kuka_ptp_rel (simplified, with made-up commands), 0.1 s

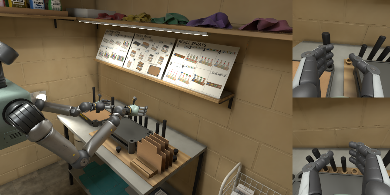R joints 28 13 -2 96 -12 -46 110, 804 -278 1017, 97 2 -24, 2 -100 -1, 40, tips 0 -30 144, 23 28 147, 0 28 147, -23 28 146. L joints 51 20 -74 89 34 -53 133, 773 24 957, 98 -7 -20, -8 -100 -1, 40, tips 0 29 145, 23 -28 146, 0 -28 146, -23 -28 146. Torso joints 676. Base. Camera -199 -1091 1619, 73 57 -37, 63 -77 6

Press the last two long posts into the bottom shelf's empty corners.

R: PTP_REL {A1 -0.01, A2 -0.01, A3 -0.06, A4 0.07, A5 0.07, A6 -0.06, A7 -0.03}
R: GRIP(40.7)
L: PTP_REL {A1 -0.02, A2 0.07, A3 0.01, A4 0.09, A5 0.01, A6 0.00, A7 0.00}
SET_base({forward 0.3, left -7.4, turn_left -2.09})
